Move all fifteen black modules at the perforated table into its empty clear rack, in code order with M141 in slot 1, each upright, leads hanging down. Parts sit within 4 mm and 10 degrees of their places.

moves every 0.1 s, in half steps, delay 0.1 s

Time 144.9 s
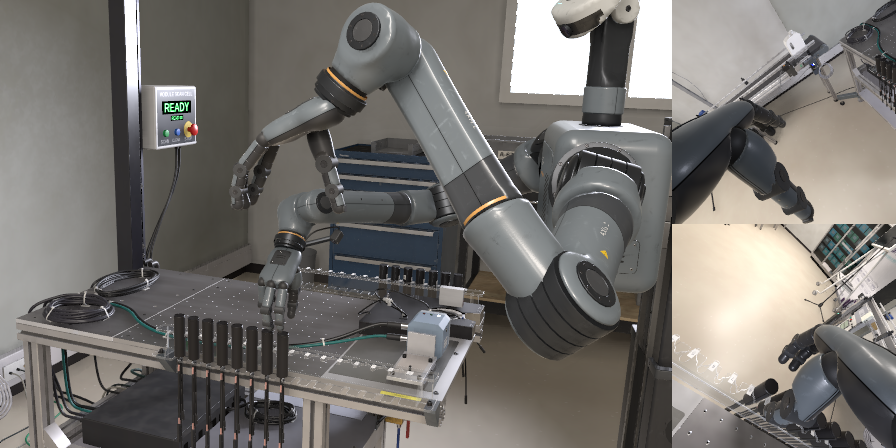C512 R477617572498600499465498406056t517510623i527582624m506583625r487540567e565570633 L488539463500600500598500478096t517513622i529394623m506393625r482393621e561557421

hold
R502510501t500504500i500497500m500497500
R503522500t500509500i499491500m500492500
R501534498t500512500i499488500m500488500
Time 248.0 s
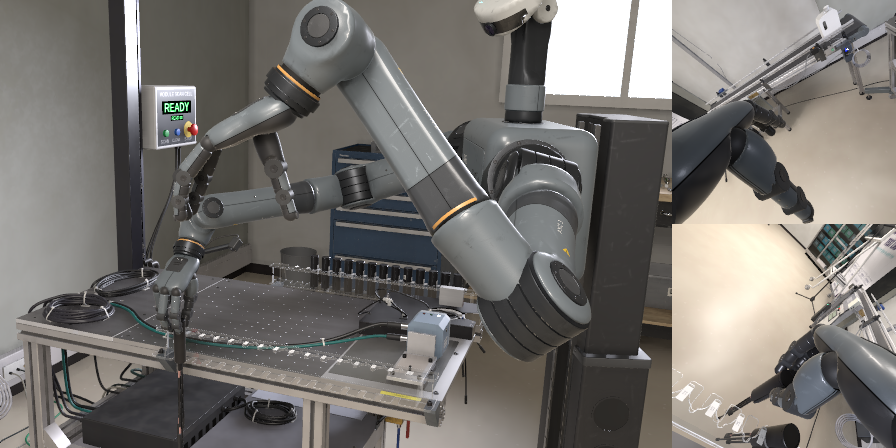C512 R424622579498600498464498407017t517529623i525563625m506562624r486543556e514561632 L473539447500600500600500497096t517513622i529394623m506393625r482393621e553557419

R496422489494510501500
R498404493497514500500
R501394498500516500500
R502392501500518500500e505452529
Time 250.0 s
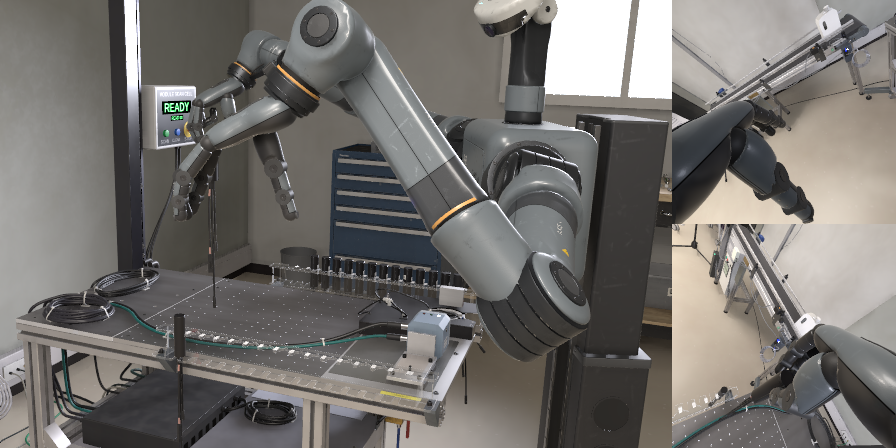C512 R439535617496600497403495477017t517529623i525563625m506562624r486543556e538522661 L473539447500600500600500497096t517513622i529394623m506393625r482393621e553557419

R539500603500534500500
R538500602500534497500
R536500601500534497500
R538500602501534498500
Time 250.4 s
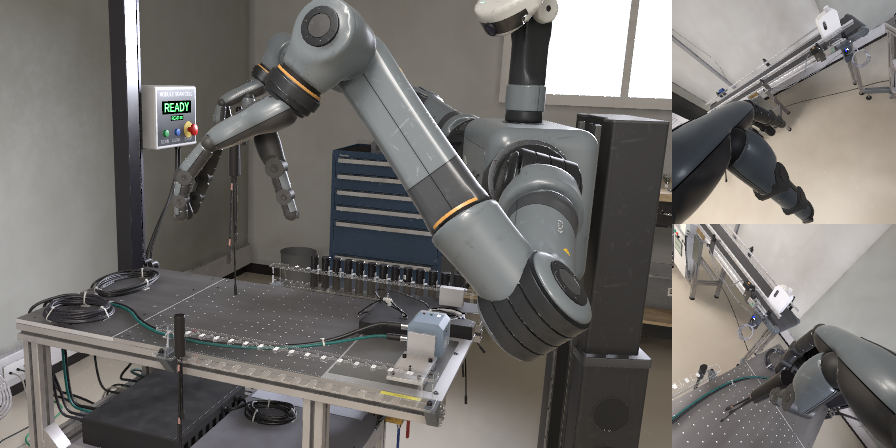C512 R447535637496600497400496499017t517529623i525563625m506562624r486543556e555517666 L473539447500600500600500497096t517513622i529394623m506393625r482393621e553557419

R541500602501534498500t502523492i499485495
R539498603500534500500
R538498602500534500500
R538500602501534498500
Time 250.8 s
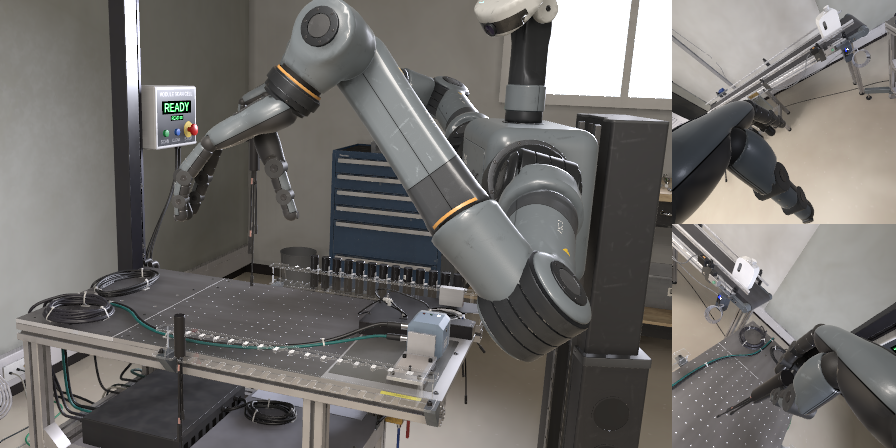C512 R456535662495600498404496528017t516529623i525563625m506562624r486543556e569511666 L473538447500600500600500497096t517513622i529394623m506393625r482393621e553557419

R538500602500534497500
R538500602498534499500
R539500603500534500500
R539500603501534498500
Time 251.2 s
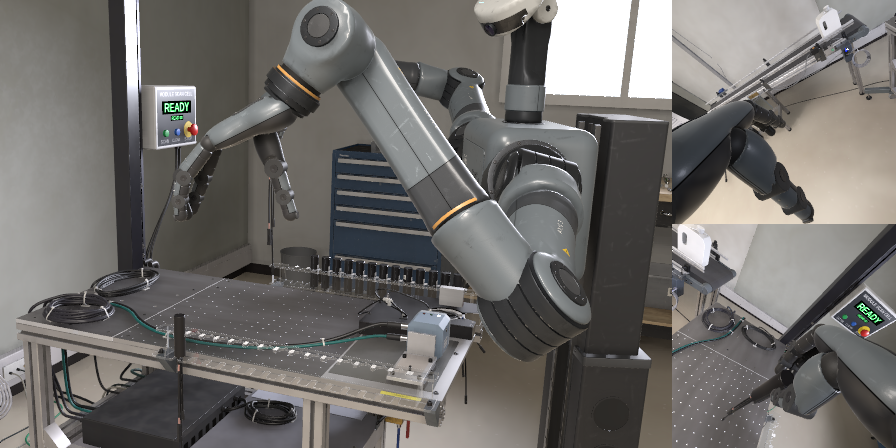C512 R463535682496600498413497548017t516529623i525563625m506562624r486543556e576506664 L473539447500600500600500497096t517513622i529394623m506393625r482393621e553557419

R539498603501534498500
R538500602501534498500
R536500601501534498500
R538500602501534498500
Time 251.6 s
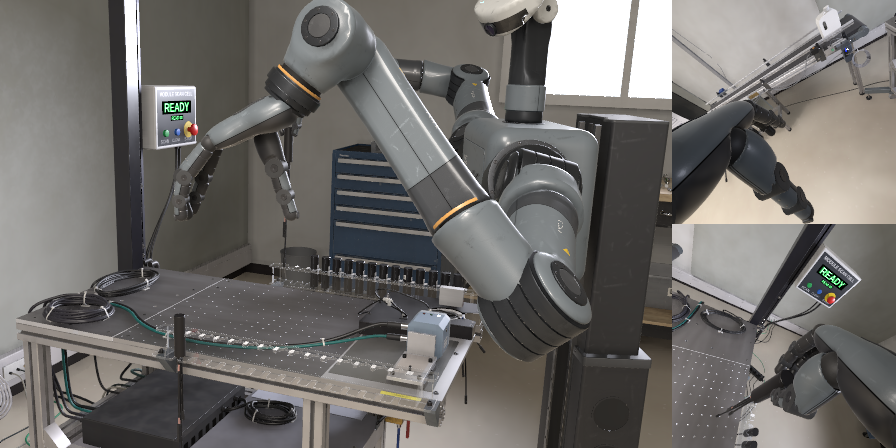C512 R472535704496600498428499569017t515529623i525563625m506562624r486543556e577505663 L473539447500600500600500497096t517513622i529394623m506393625r482393621e553557419

R537502599501534498500
R536510598501536498500
R534520594501538498500
R530534583503538500500t504522493
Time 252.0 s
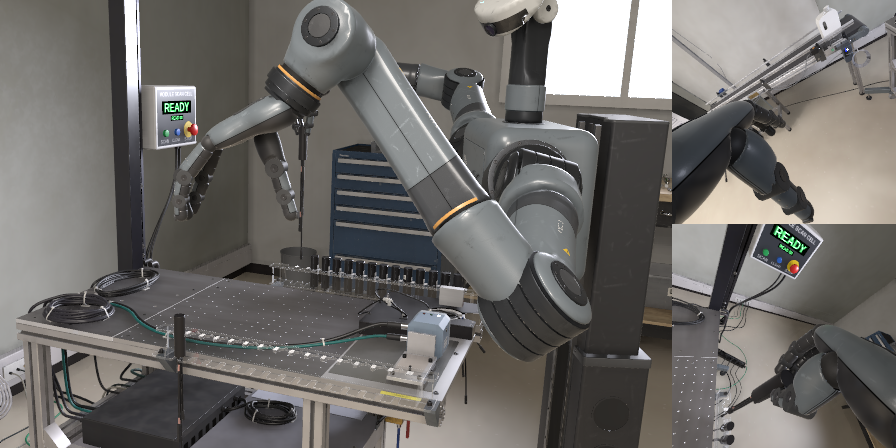C512 R481539728497600499452500588017t515529623i525563625m506562624r486543556e574508665 L473539447500600500600500497096t517513622i529394623m506393625r482393621e553557419

R525550569503538500500
R518570552501538498500
R514586538501538498500
R507600520501536498500
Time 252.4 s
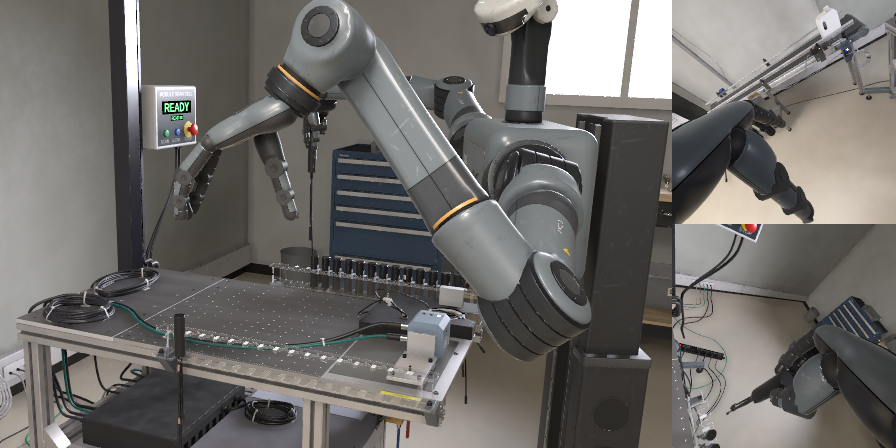C512 R484552738497600499476500597017t516528623i525563625m506562624r486543556e570513667 L473539447500600500600500497096t517513622i529394623m506393625r482393621e553557419

R501606508501534498500
R498608499503532500500
R498608496503530500500
R499608494500528500500e471536505
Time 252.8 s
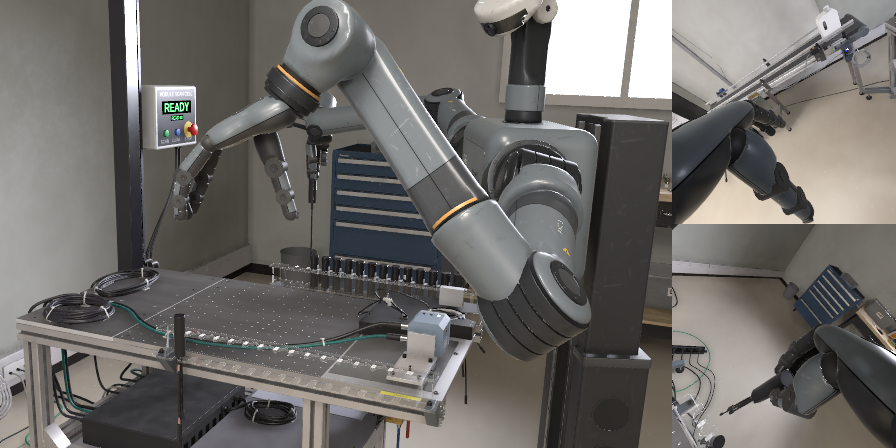C512 R484576739498600500500500600017t516528623i525563625m506562624r486543556e565521668 L473539447500600500600500497096t517513622i529394623m506393625r482393621e553557419

R498608493500528500500
R496606495500530500500
R499610494501530498500
R496606495501526498500
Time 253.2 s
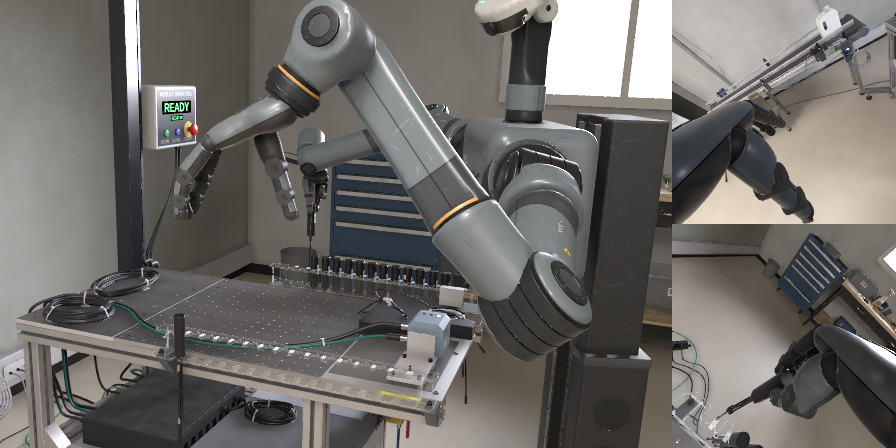C512 R483600738498600500522501598017t516528623i525563625m506562624r486543556e557532669 L473539447500600500600500497096t517513622i529394623m506393625r482393621e553557419

R496608492501524498500
R497596490500516500500
R497584488
R497562490502502501500
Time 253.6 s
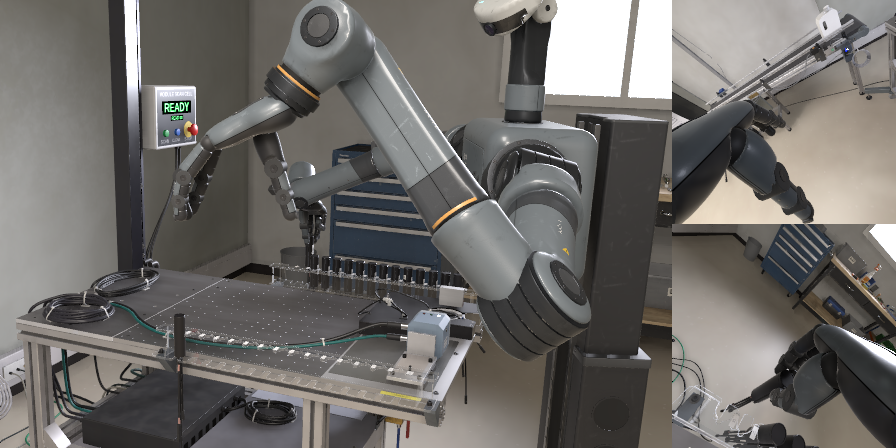C512 R482622736499600499534501594017t516528623i525563625m506562624r486543556e549546666 L473539447500600500600500497096t517513622i529394623m506393625r482393621e553557419

R498540493
R500518497
R500504497
hold
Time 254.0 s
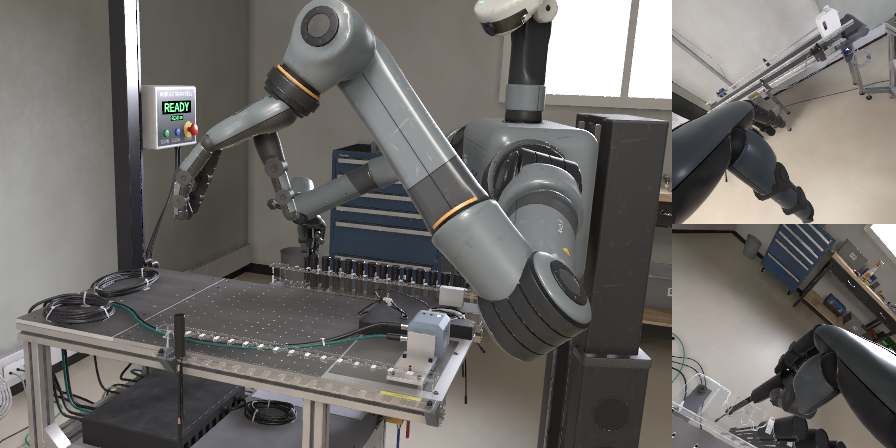C512 R482627735498600500534501594017t516528623i525563625m506562624r486543556e548549665 L473539447500600500600500497096t517513622i529394623m506393625r482393621e553557419

hold
hold
hold
hold
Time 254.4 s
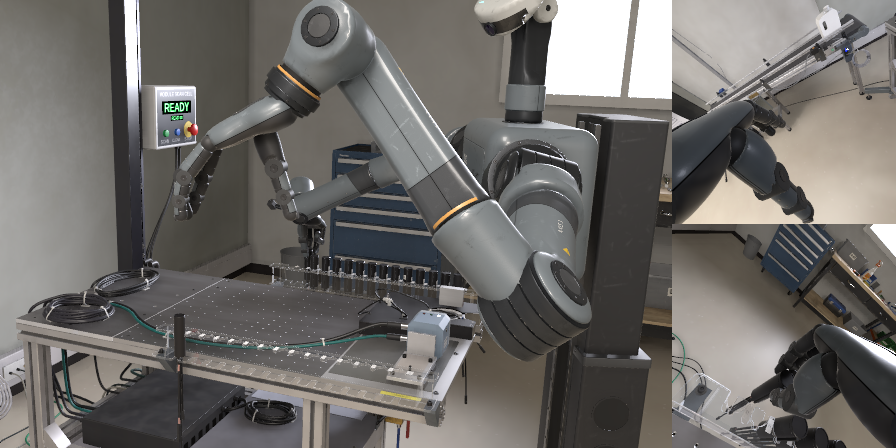C512 R482627735498600500534501594017t516528623i525563625m506562624r486543556e548549665 L473539447500600500600500497096t517513622i529394623m506393625r482393621e553557419

hold
hold
hold
R497500490
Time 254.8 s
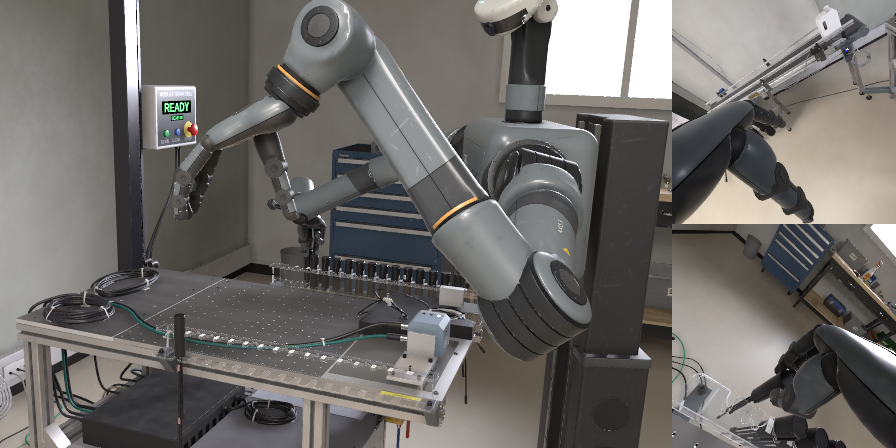C512 R482627735498600500534501594017t516528623i525563625m506562624r486543556e548549665 L473539447500600500600500497096t517513622i529394623m506393625r482393621e553557419

R493500482498500499500
R493498477
R491498473
R492500474
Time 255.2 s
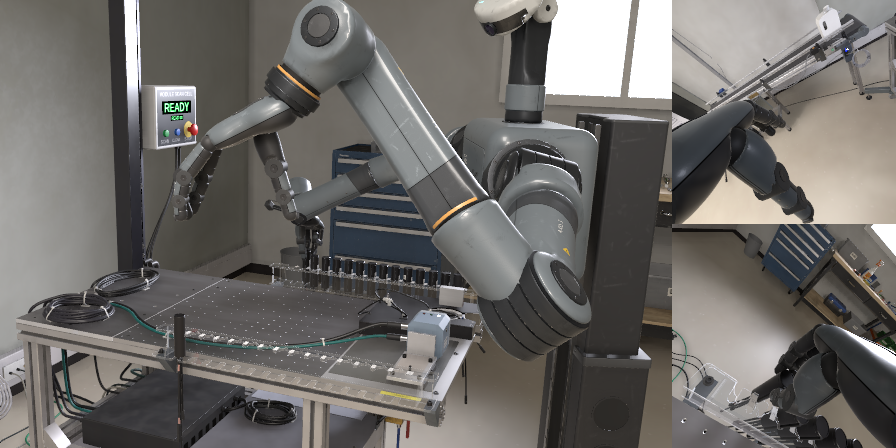C512 R480627730499600499534501594017t516528623i525563625m506562624r486543556e549548665 L473539447500600500600500497096t517513622i529394623m506393625r482393621e553557419

R491500476
R495504484
R497506490
hold
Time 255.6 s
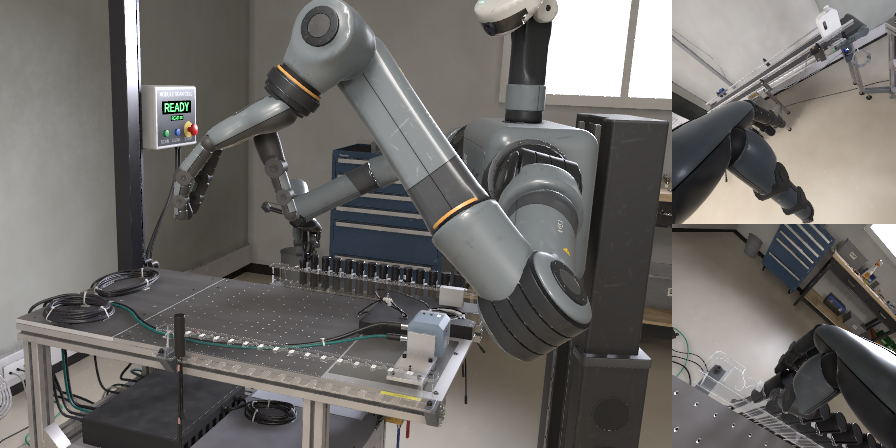C512 R479628726499600499534501594017t516528623i525563625m506562624r486543556e549548665 L473539447500600500600500497096t517513622i529394623m506393625r482393621e553557419

hold
R500500500
hold
hold
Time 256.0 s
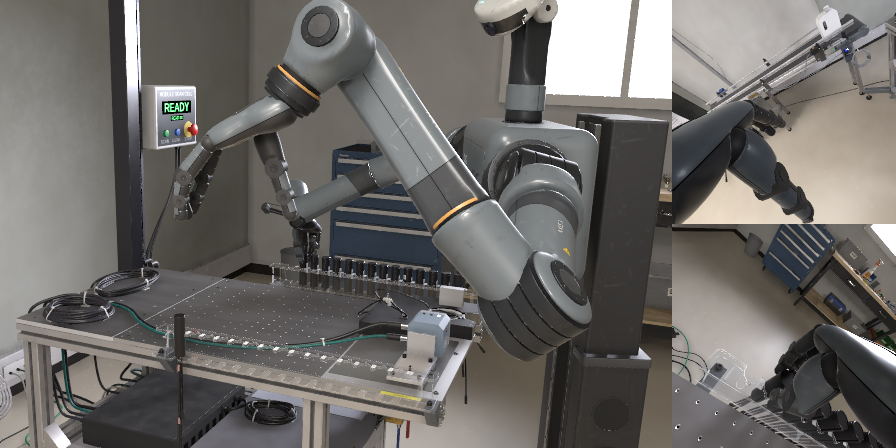C512 R479628727499600499534501594017t516528623i525563625m506562624r486543556e549548665 L473539447500600500600500497096t517513622i529394623m506393625r482393621e553557419

hold
hold
hold
Rt503516495i499490496m500494497
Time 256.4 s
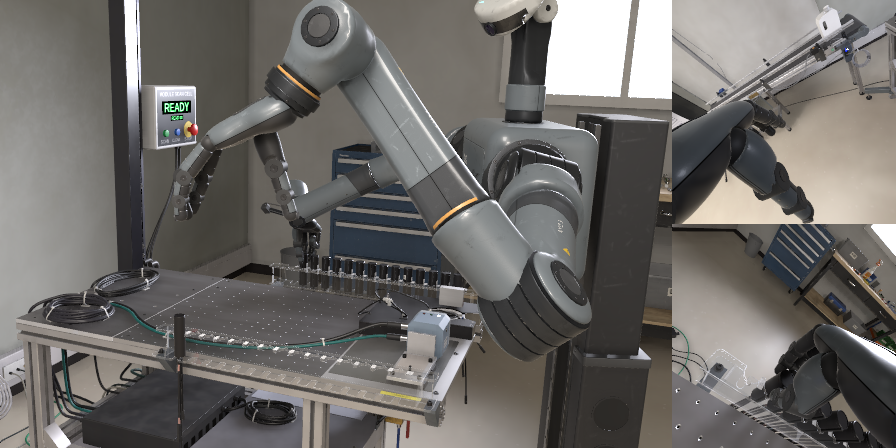C512 R479628726499600499534501594017t516528623i525563625m506562624r486543556e549548665 L473539447500600500600500497096t517513622i529394623m506393625r482393621e553557419

R500500500500502500500t501505499i500497499m500498499e496494499
Rt500499500i500501500m500501500
R500498500500500500500t500499500i500501500m500501500
R500486500t500499500i500502500m500502500
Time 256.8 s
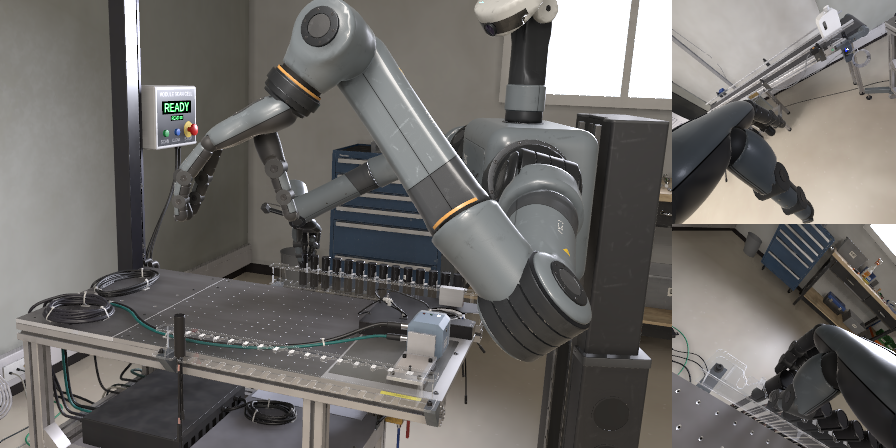C512 R479628726499600499535501594022t516526623i525565625m506563624r486543556e549547665 L473539447500600500600500497096t517513622i529394623m506393625r482393621e553557419

R500470500500498500500t500498500i500502500m500502500
R498446496498496499500t500494500i501507500m500507500r500499502
R494430485496490499500t500489500i501512500m500512500r500499505
R478438453488468496500t501486500i501515500m500516500r500500506
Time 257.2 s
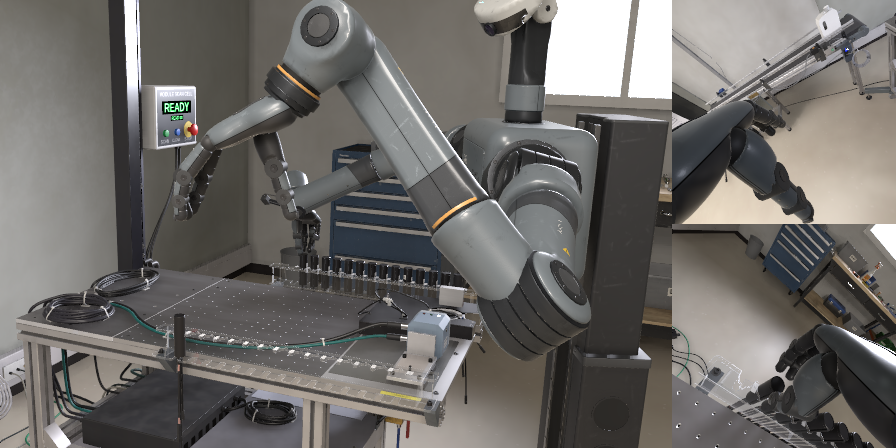C512 R478618725499600498531502595035t516520623i526572625m506571624r487542558e552541667 L473539447500600500600500497096t517513622i529394623m506393625r482393621e553557419

R464456422482446491500t501490500i501511500r500499505
R456466406479436491500m500507500r500499505
R453472401480434493500r500499504
R451474400480432493500
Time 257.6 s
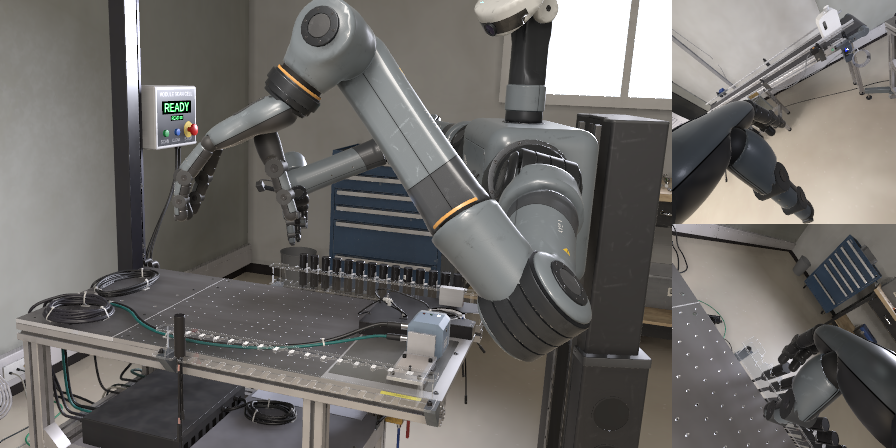C512 R470609706508599487487514598056t517510623i527583625m506583624r487541565e556534668 L473539447500600500600500497096t517513622i529394623m506393625r482393621e553557419

R454478399482432494500
R454480399482432497500e494488498
R452484398484432498500e485492496
R452488398486432499500
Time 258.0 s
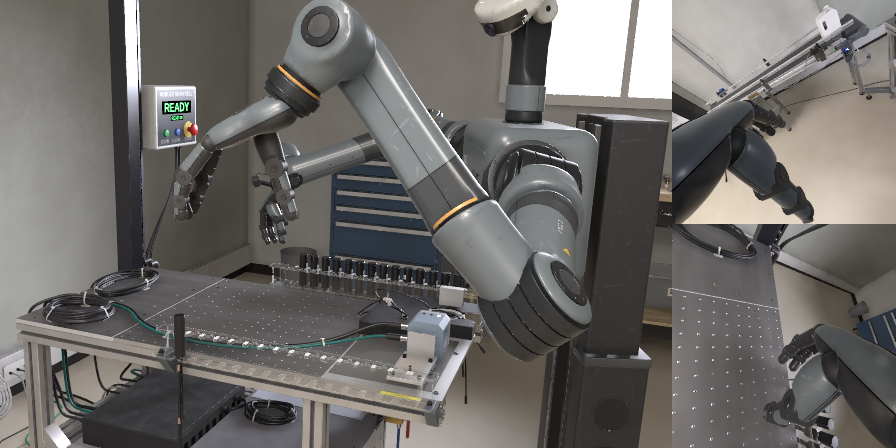C512 R460605683520597484441525577056t517510623i527583625m506583624r487541566e555531668 L473538447500600500600500497096t517513622i529394623m506393625r482393621e553557419

R452492398486430499500
R453496396487430500500
R453498396488432503500
R455502398489432504500
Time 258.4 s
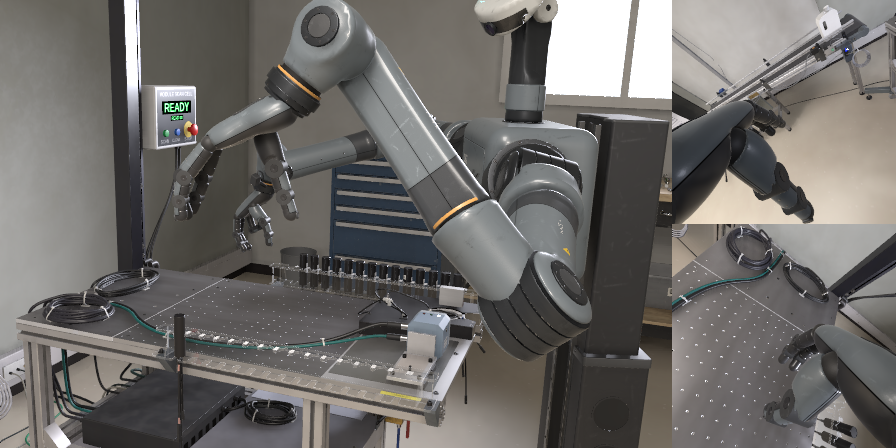C512 R450603661527596488411529535056t517510623i527583625m506583624r487541566e549535666 L473539447500600500600500497096t517513622i529394623m506393625r482393621e553557419

R455506398490432507500
R456508396491432508500
R456512396490430510500e451526475
R456514396490430513500
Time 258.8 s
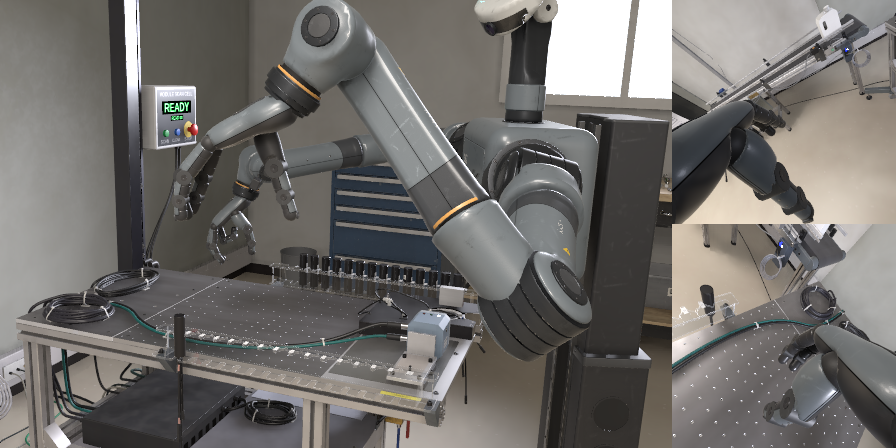C512 R439605636524597497405523477056t517510623i527583625m506583624r487541566e539541662 L473539447500600500600500497096t517513622i529394623m506393625r482393621e553557419

R458518397492432514500
R458522397492432514500
R458524397491432516500
R461528400491432518500
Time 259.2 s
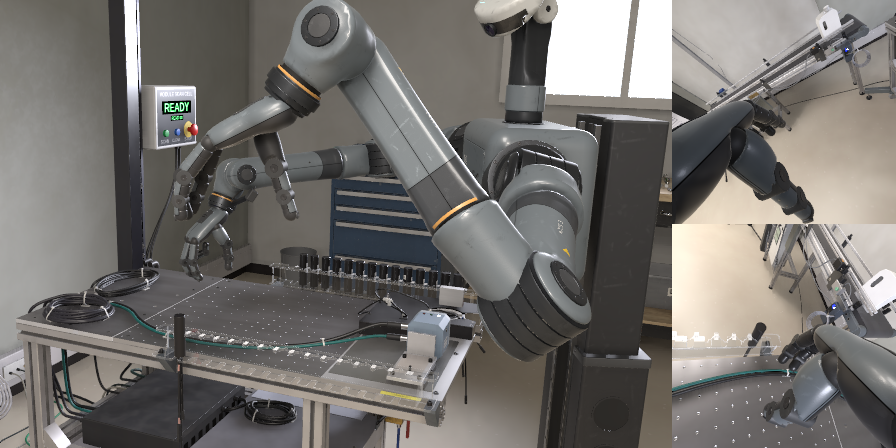C512 R430610616516599501423513437056t517510623i527583625m506583624r487541566e527550652 L473538447500600500600500497096t517513622i529394623m506393625r482393621e553557419

R462530405491434521500
R466528419491444518500
R474524432493454515500
R480516450496468512500
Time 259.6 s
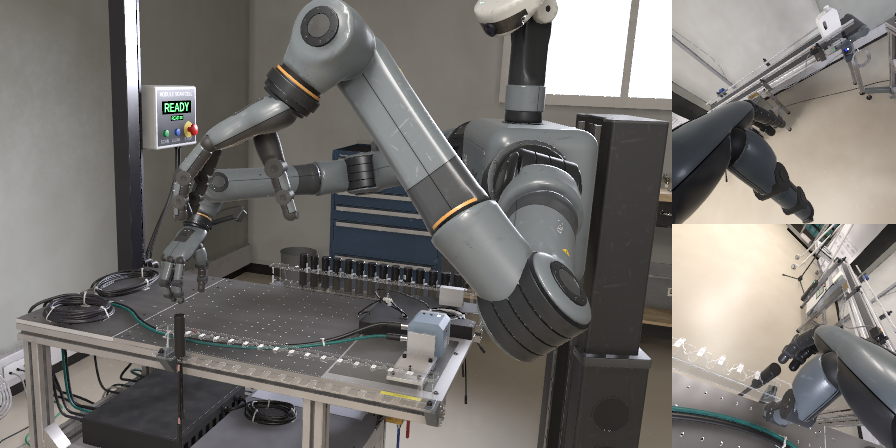C512 R422616596501600499458500409056t517510623i527583625m506583624r487541566e516556639 L473539447500600500600500497096t517513622i529394623m506393625r482393621e553557419

R487512470498478509500
R494506488
R500502497499498502500
hold
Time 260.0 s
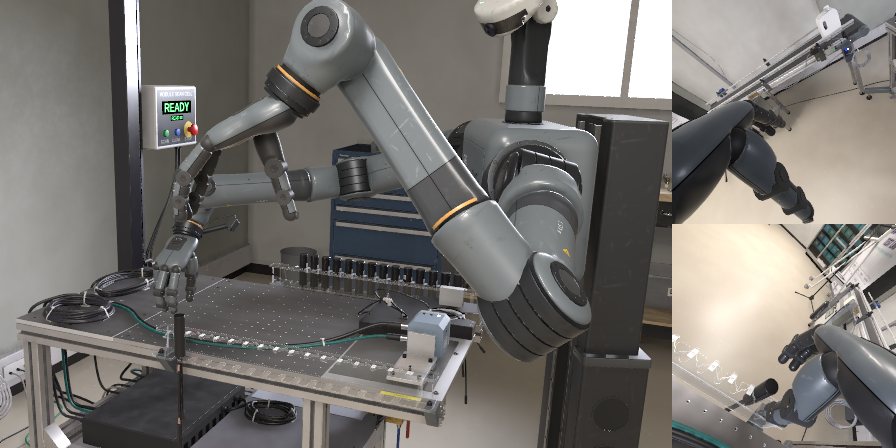C512 R421617594498600499465498407056t517510623i527583625m506583624r487541566e513558634 L473539447500600500600500497096t517513622i529394623m506393625r482393621e553557419

hold
R501510498t500504500i500497500m500498500
R500522497t500510500i499492500m500492500e498502493
R500534497t500513500i499488500m500488500e496504489
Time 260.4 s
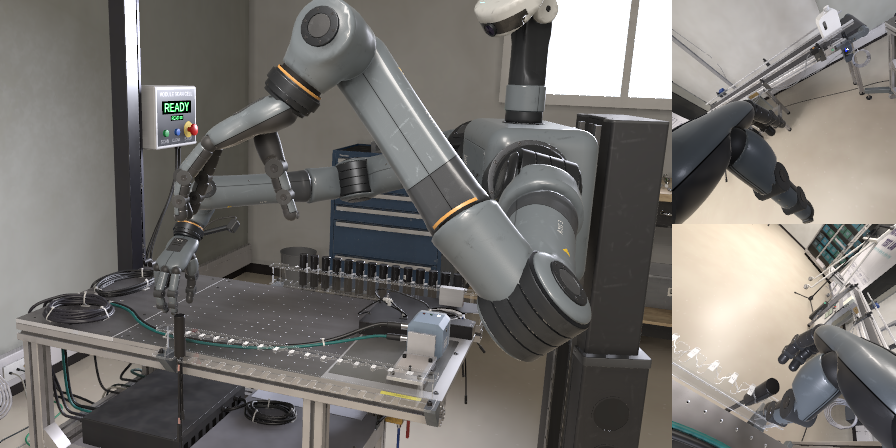C512 R421620594498600499464498407049t517514623i526579625m506580624r487541566e513558634 L473539447500600500600500497096t517513622i529394623m506393625r482393621e553557419

R500540500t500511500i499488500m500489500
R502538501t500510500i499487500m500489500
R500528500t500509500i499494500m500489500
R500514500t500508500i499494499m500496500
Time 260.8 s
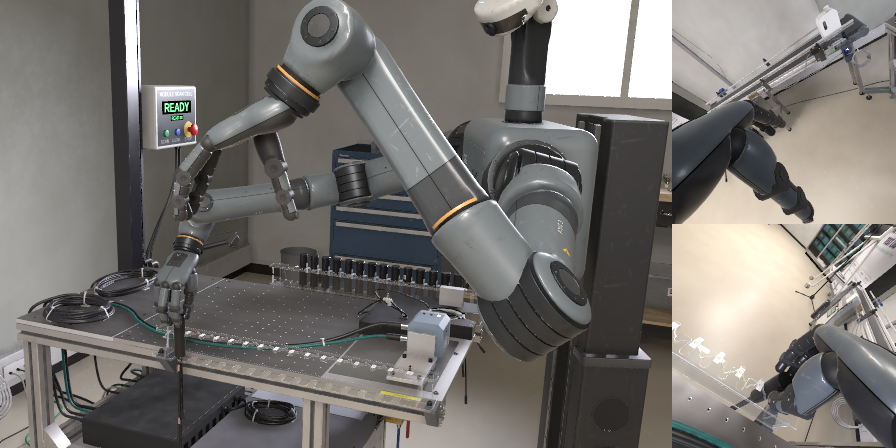C512 R421628593498600499464498407021t517527624i525565625m506564625r487541566e513560631 L473539447500600500600500497096t517513622i529394623m506393625r482393621e553557419

R500502500t500497500i500499500m500498500
R497496490t501510497i499492498m500495498r500500499
R492490481t503524491i499486495m500489495r500500497
R489488474500498500500t504535485i499482493m500485493
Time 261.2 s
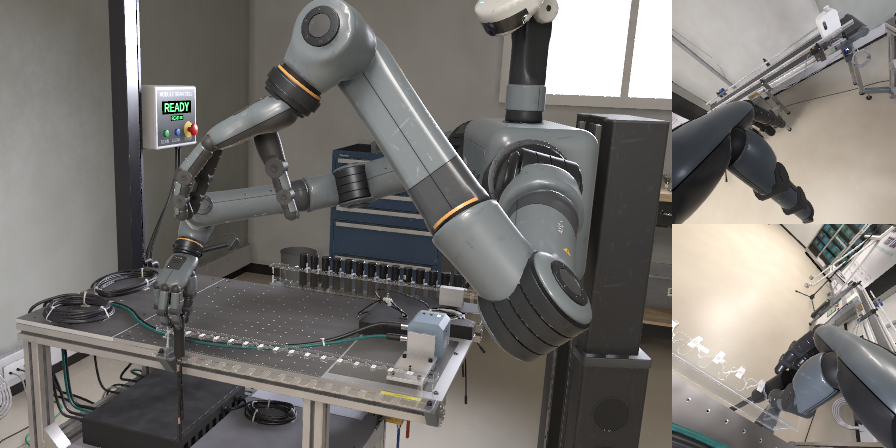C512 R420627591498600499464498407018t517528623i525563625m506563624r487541565e512560630 L473539447500600500600500497096t517513622i529394623m506393625r482393621e553557419

R489490471t504533486r500500497
R489494471i498481493m500484493r500500497
R489494471
R491498476t504531487i499482493m500485493r500500497
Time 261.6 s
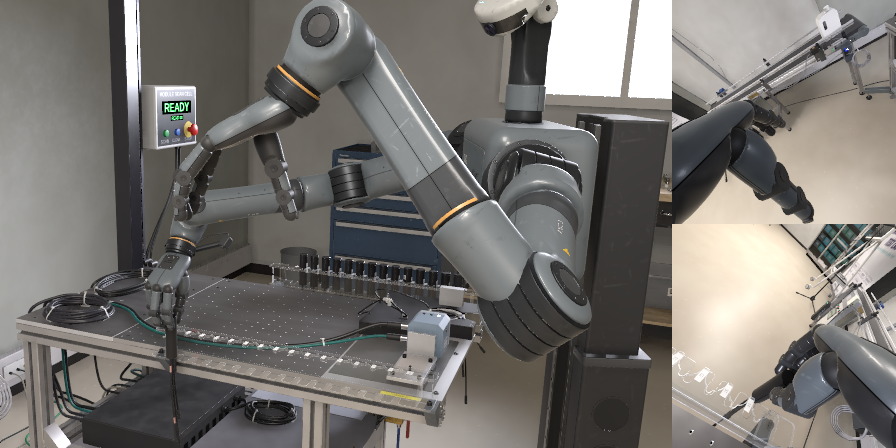C512 R417626585498600499465498406017t517530623i525563625m506563624r487541561e509560625 L473539447500600500600500497096t517513622i529394623m506393625r482393621e553557419

R491498476t504529489i499483494m500486494
R494498485t503527490i499484495r500501497
R499498494t503525491i499485495m500487495
Rt503524491m500488495r500501498
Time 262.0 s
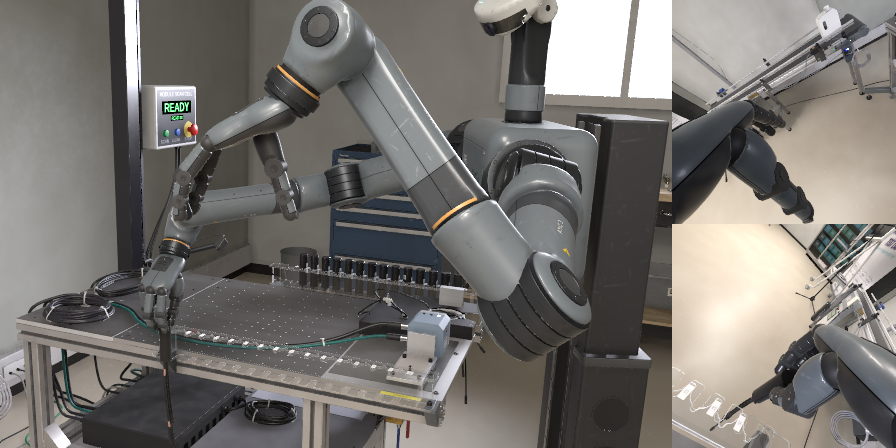C512 R416625582498600499465498406017t517529623i525563625m506563624r487542558e508559622 L473539446500600500600500497096t517513622i529394623m506393625r482393621e553557419

Rt503523492i499486495m500489495r500501499
Rt503521493i499487496r500501499
hold
Rt502521493m500490496
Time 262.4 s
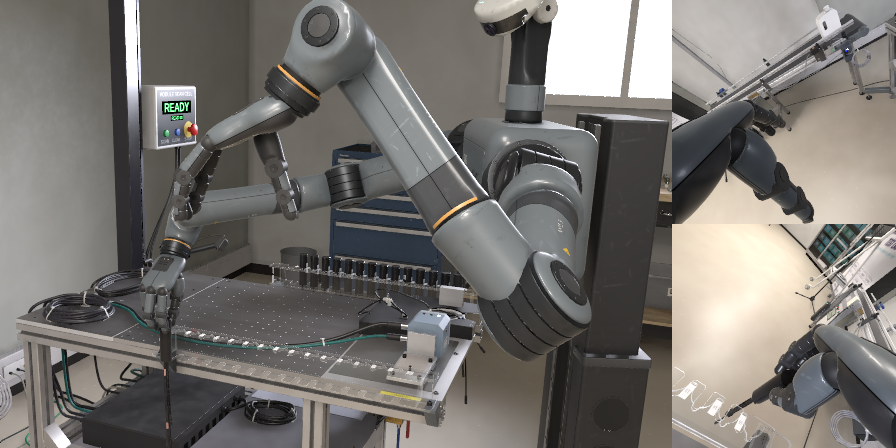C512 R416625582498600499465498406017t517529623i525563625m506563624r486543557e508559622 L473539447500600500600500497096t517513622i529394623m506393625r482393621e553557419

hold
hold
hold
hold
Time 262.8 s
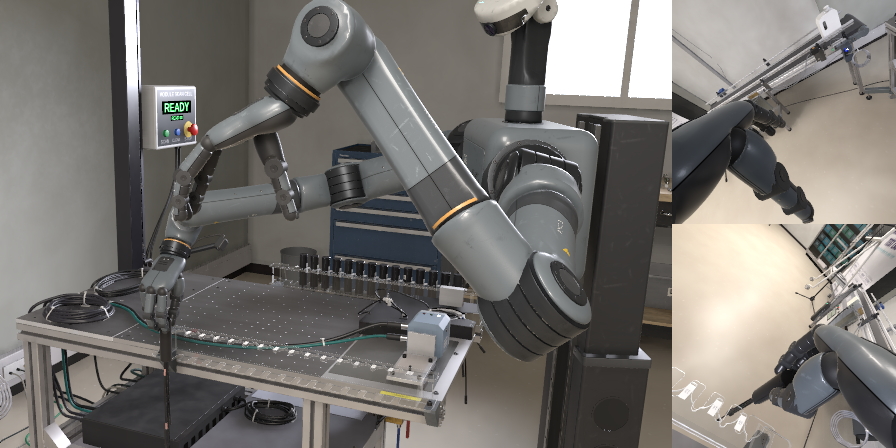C512 R416625582498600499465498406017t517529623i525563625m506563624r486543556e508559622 L473539447500600500600500497096t517513622i529394623m506393625r482393621e553557419

hold
hold
Rt503522492i499487495m500489495
hold
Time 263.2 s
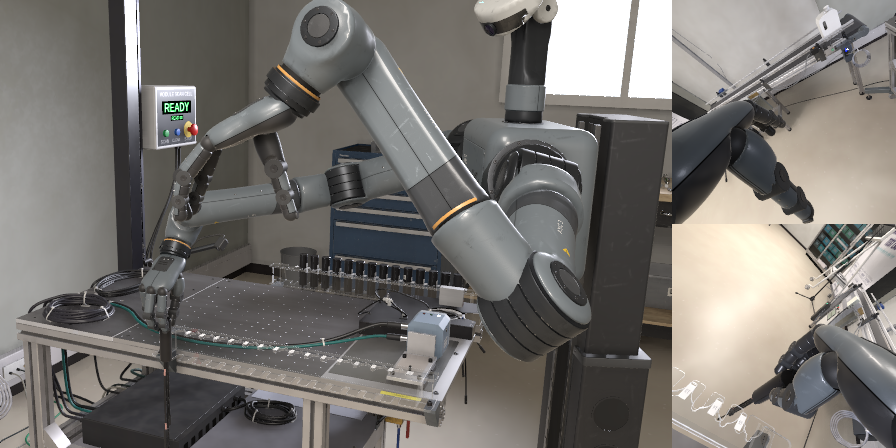C512 R416625582498600499465498406017t517529623i525563625m506563624r486543556e508559622 L473539447500600500600500497096t517513622i529394623m506393625r482393621e553557419

hold
R498488499500502500500t503525491i499486495m500488495
R498474496498502499500t503527491i499485495
R496450492496504499500t503527490
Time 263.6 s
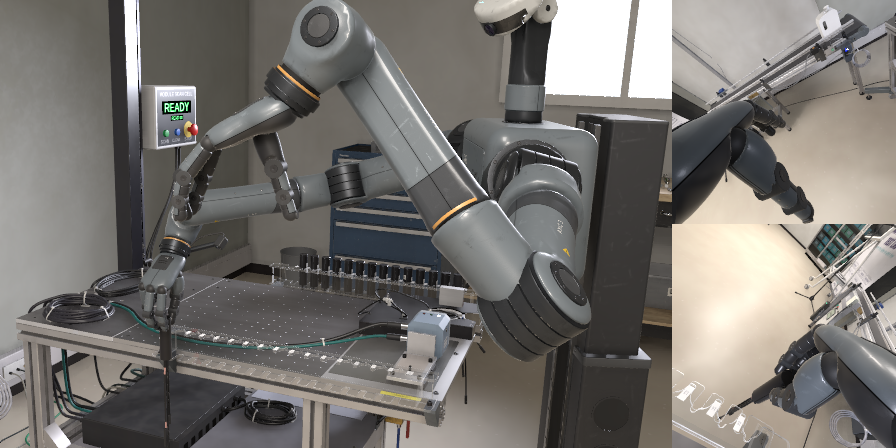C512 R416623582499600498464498407017t517529623i525562625m506563624r486543556e508559623 L473539447500600500600500497096t517513622i529394623m506393625r482393621e553557419

R496428489493508500500
R499410492496512499500t503525491e508468539
R501396496498516499500e507456543
R503390500498520499500t503524492i499486495
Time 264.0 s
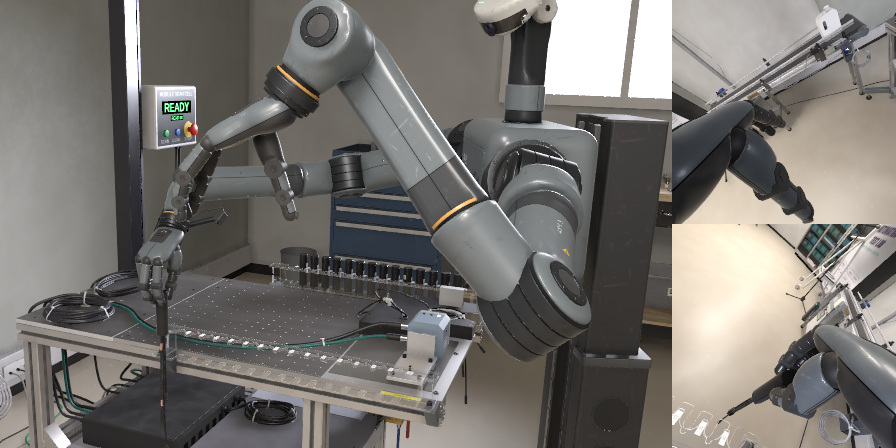C512 R416601580499600495455495411017t516529623i525563625m506563624r486543556e509552630 L473539447500600500600500497096t517513622i529394623m506393625r482393621e553557419

R502390501498520499500
R502390501498520499500
R502390501500520500500t503523492m500489495
R502390501500518500500
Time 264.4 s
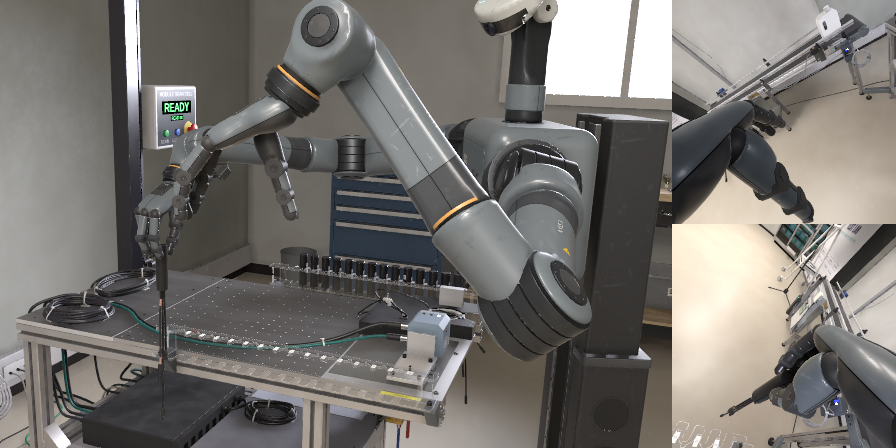C512 R416577580498600495442494419017t516529623i525562625m506563624r486543556e511543637 L473539447500600500600500497096t517513622i529394623m506393625r482393621e553557419

R502390501500518500500e500446510
R504390505501520498500
R507388510500524500500
R512396524498526499500
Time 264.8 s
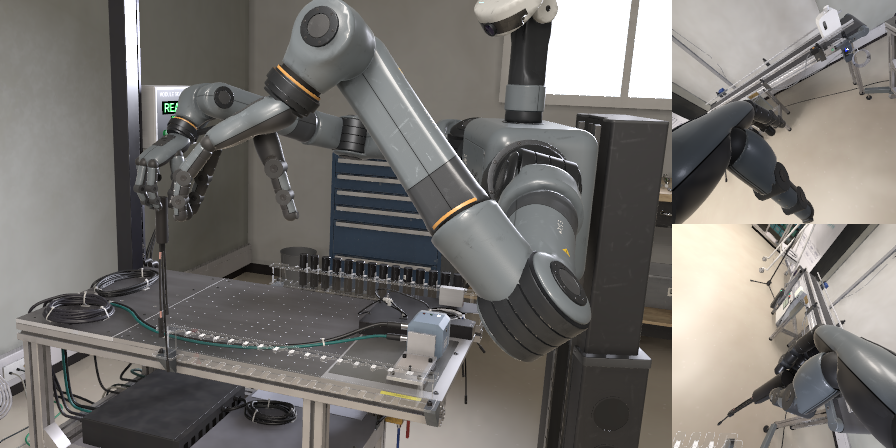C512 R417556581497600495431494428017t516529623i525562625m506563624r486543556e512532639 L473539447500600500600500497096t517513622i529394623m506393625r482393621e553557419

R516402542498530499500
R523416563500534500500
R529434577500536500500
R535456590501536498500e552474550
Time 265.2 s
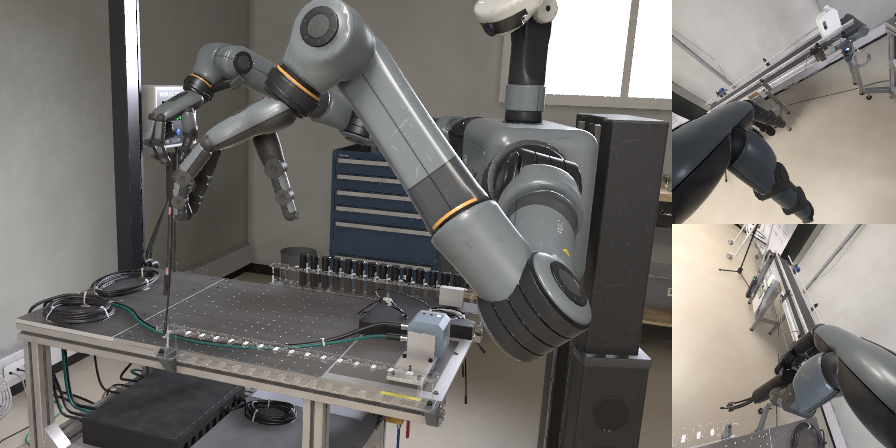C512 R422538594496600495415494447017t516529623i525562625m506563624r486543556e519525646 L473539447500600500600500497096t517513622i529394623m506393625r482393621e553557419

R537474596500536497500
R538488602498536499500
R537498604500534500500
R538500602501534498500
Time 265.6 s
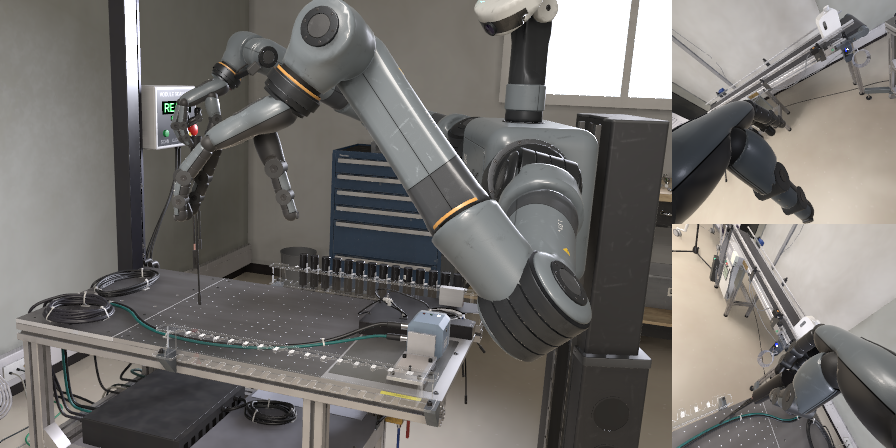C512 R430535616495600495404494472017t516529623i525562625m506563624r486543556e533522658 L473539447500600500600500497096t517513622i529394623m506393625r482393621e553557419

R538500602500534497500
R538500602501534498500
R539500603501534498500
R539498603500534500500
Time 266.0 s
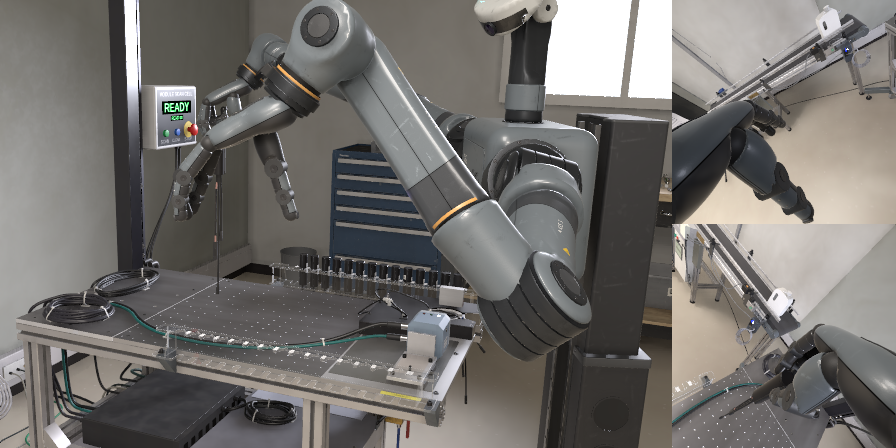C512 R438535638495600496400495497017t516529623i525562625m506563624r486543556e547519664 L473539447500600500600500497096t517513622i529394623m506393625r482393621e553557419

R539498603498534499500
R539500603500534497500
R538500602501534498500
R538500602501534498500
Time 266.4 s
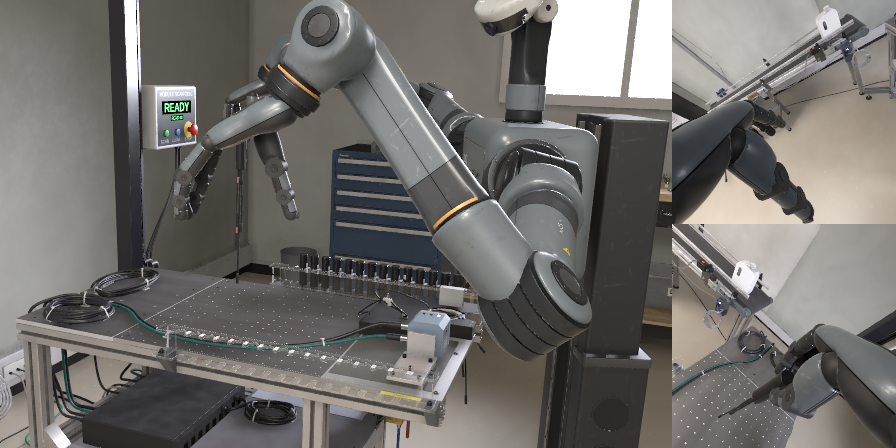C512 R447535661495600496403496523017t516529623i525562625m506563624r486543556e560515666 L473539447500600500600500497096t517513622i529394623m506393625r482393621e553557419

R538500602501534498500
R538500602500534500500
R538500602500534500500
R539498603501534498500
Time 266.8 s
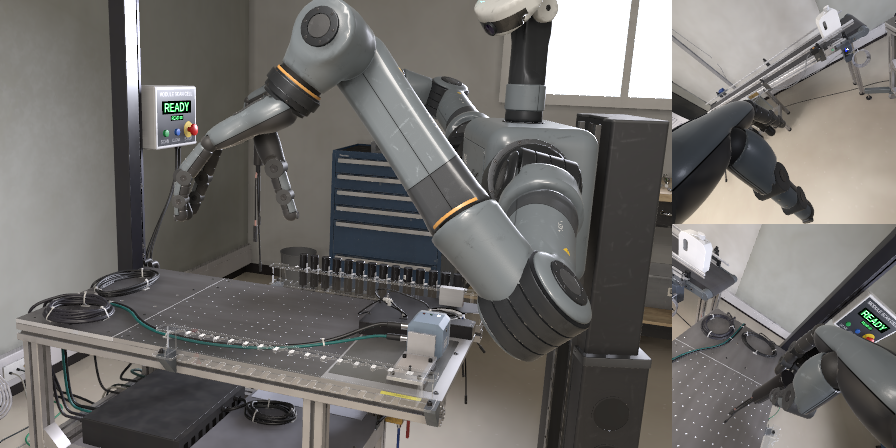C512 R455535683494600497412496547017t516529623i525562625m506563624r486543556e567512666 L473539447500600500600500497096t517513622i529394623m506393625r482393621e553557419

R538498602501534498500
R538500602501534498500
R538500602500534500500t504524492
R538500602500534500500
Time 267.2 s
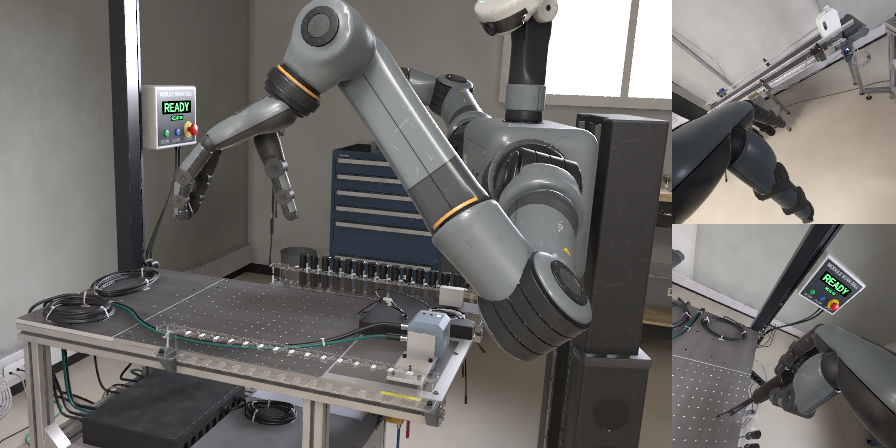C512 R464535709494600498429497570017t517529623i525562625m506563624r486543556e569511666 L473539447500600500600500497096t517513622i529394623m506393625r482393621e553557419

R539500603501534498500
R536506598501534498500
R534516594501536498500
R530530586501538498500
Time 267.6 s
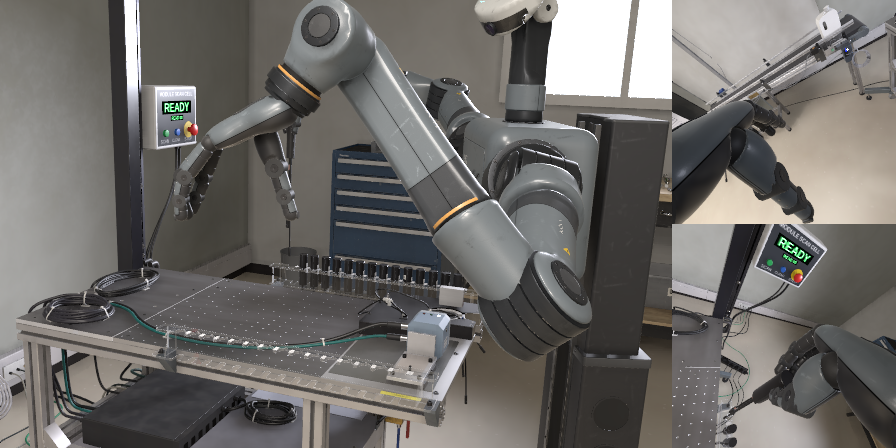C512 R471537728495600499447499585017t517529623i525562625m506563624r486543556e565514667 L473539447500600500600500497096t517513622i529394623m506393625r482393621e553557419

R526546575501538498500e474514501
R519564557501538498500e480514500
R516578542503538500500
R509598524503536500500
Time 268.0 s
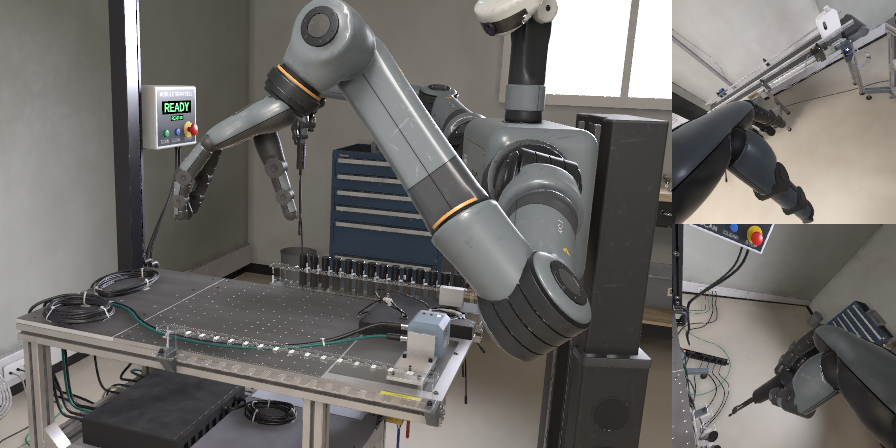C512 R476551741495600500473499596017t517529623i525562625m506563624r486543556e560518667 L473539447500600500600500497096t517513622i529394623m506393625r482393621e553557419

R501604511501534498500
R499610502501532498500
R497608498501532498500
R496608495501530498500
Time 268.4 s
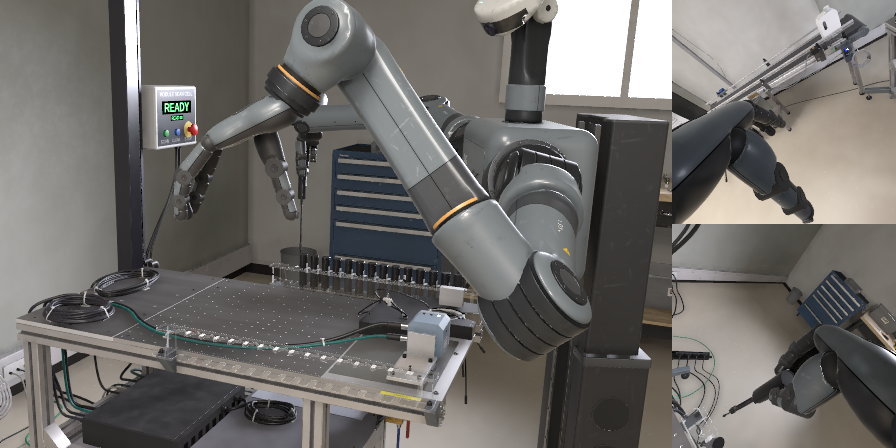C512 R476574743496600501498499600017t517529623i525562625m506563624r486543556e556525668 L473539447500600500600500497096t517513622i529394623m506393625r482393621e553557419

R498608493500530500500
R499610494500530500500
R498608496501530498500
R496606495501528498500
